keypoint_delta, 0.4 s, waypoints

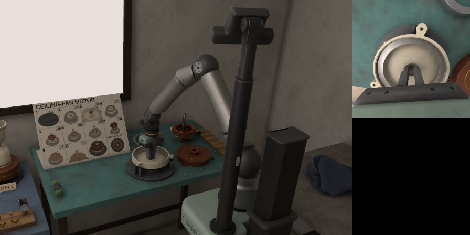R -63 889 1506, 0 100 0, 71 0 70, 13. Camera 1748, 3 41 91, 100 -6 0

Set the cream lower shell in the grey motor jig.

R501504499488500489511500512
